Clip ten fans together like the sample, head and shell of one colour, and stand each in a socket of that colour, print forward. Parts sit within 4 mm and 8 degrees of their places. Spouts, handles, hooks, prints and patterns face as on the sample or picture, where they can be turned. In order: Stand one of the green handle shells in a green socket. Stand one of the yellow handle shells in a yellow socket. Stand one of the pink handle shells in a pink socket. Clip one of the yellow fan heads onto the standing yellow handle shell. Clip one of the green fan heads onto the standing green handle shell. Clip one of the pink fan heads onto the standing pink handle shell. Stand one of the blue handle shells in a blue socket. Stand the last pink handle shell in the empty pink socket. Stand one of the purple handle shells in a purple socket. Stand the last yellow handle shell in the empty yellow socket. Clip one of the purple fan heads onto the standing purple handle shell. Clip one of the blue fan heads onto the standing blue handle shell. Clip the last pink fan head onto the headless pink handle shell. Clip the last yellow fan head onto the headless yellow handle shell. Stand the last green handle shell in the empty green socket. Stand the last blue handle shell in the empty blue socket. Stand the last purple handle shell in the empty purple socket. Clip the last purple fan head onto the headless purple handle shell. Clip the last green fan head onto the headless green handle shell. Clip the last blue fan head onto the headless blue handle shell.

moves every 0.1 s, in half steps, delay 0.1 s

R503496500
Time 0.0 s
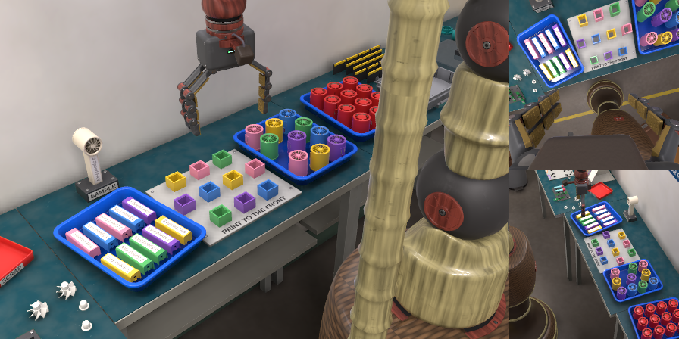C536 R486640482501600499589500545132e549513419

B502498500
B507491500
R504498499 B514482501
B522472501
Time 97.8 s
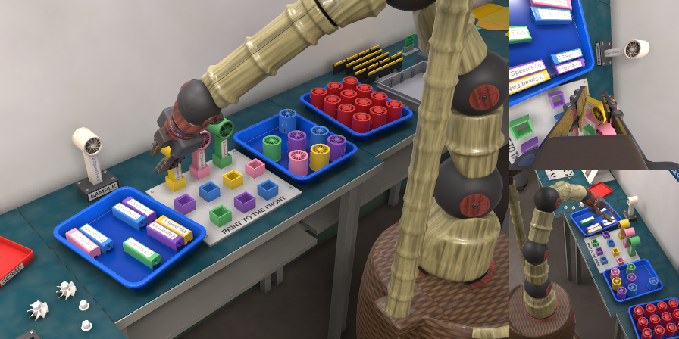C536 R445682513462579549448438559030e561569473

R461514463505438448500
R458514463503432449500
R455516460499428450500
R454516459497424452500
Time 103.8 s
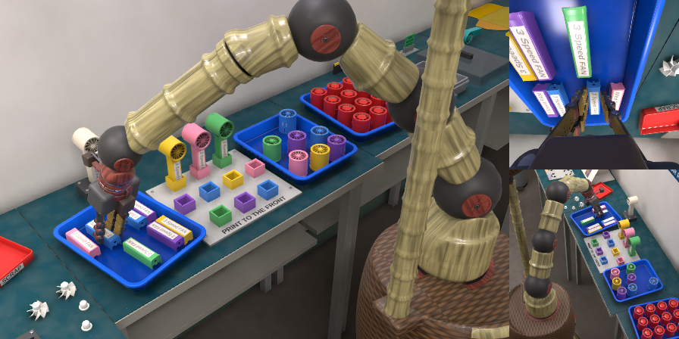C536 R419709484472593524435500424025e527587469

hold
R501496499500500500495
hold
hold
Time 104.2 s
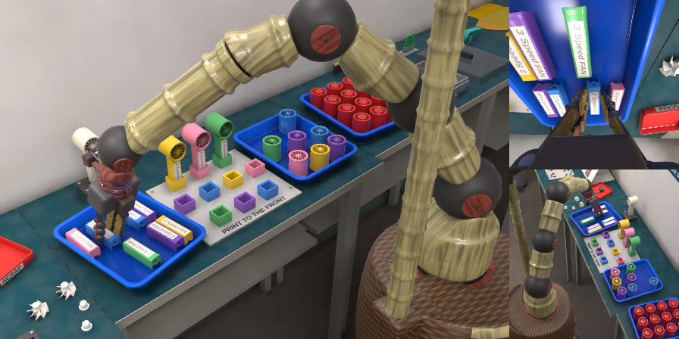C536 R418709484473593524435500424025e527587469

hold
R507474501501502501500
R516454507500510506500
R535442519496534516500
R556448531493560527500
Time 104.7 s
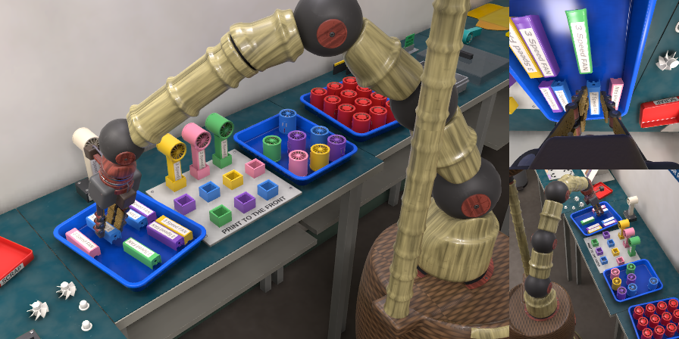C536 R420703485471592525431498428025e530585469

R563458536488574537500
R558470533487576541500
R552478530486576542500
R548482529486574542500
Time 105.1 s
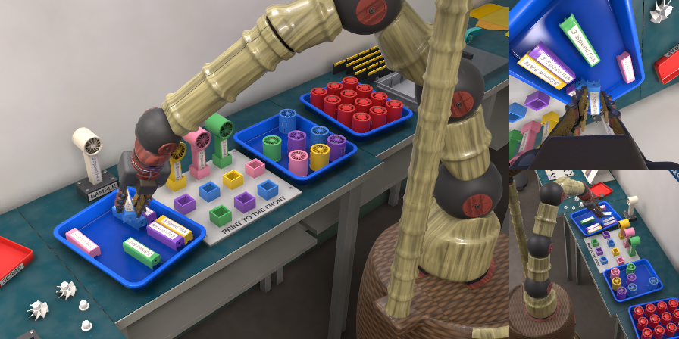C536 R433696493462585536408468478025e546576469

R547482527483572545500
R547484527480570548500
R545482526477568551500
R547484524477566554500
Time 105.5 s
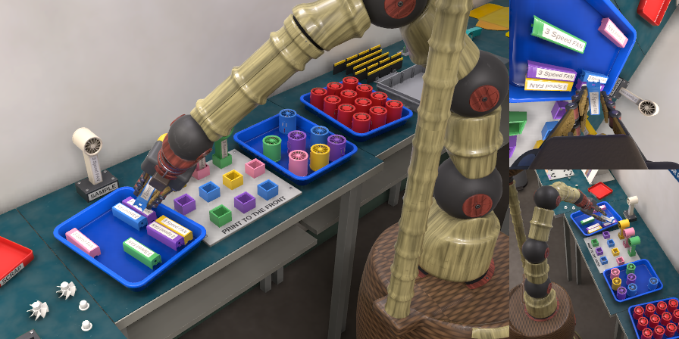C536 R441693498456578545421443522025e553574469

R545482526476566555500
R545482526476564558500
R545482526471562562500
R548484526469562565500
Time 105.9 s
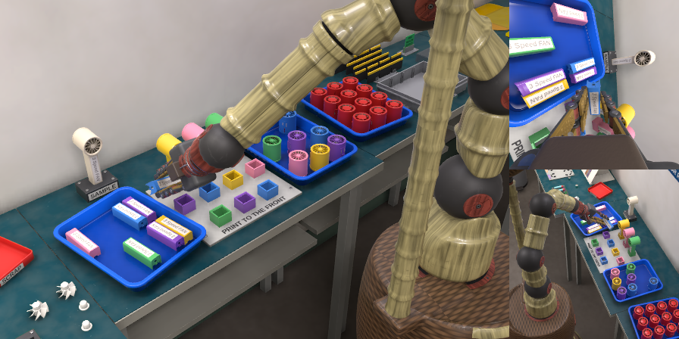C536 R450690503449567554467427560025e564575469

R549482527469560568500
R551480529467556569500
R555482530466554573500
R559484534464550575500
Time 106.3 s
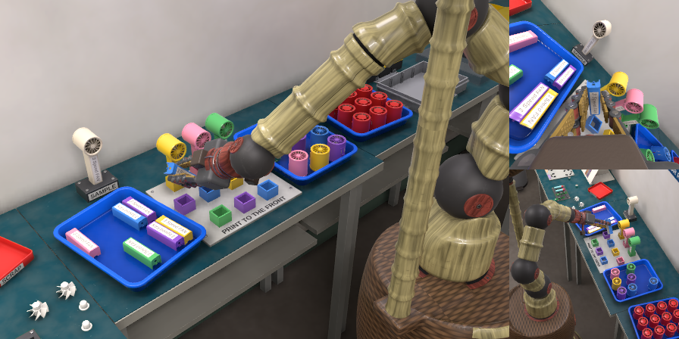C536 R460687509443554562529443577025e577580469

R563490536466546573500
R565500537466540571500
R554512529471530556500e540538500
R530522516483518534500e507524501
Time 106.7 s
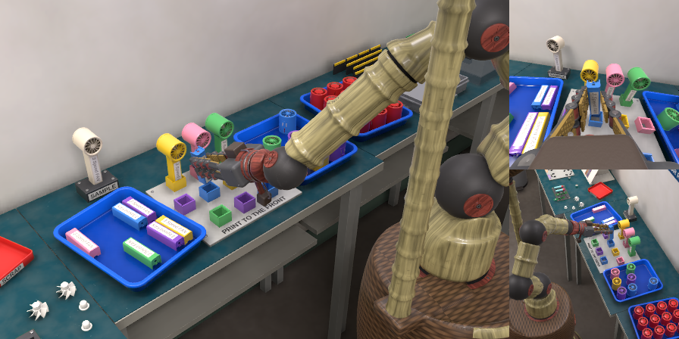C536 R472687517440540569571488569025e592589470

R510520504493508516500
R500508500
R501498499499502501500
R504496499
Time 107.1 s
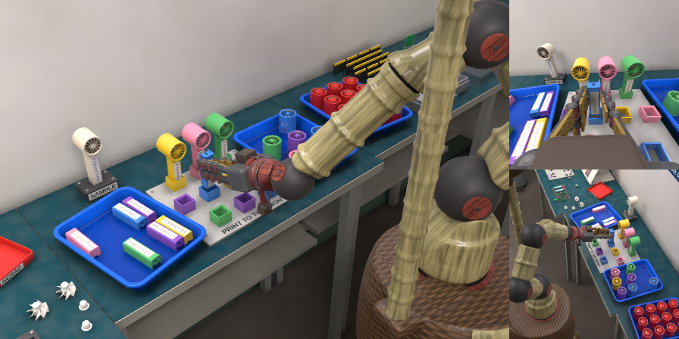C536 R474691518439537570576500565025e593593470

hold
hold
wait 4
R503504500
R503510500501500499500
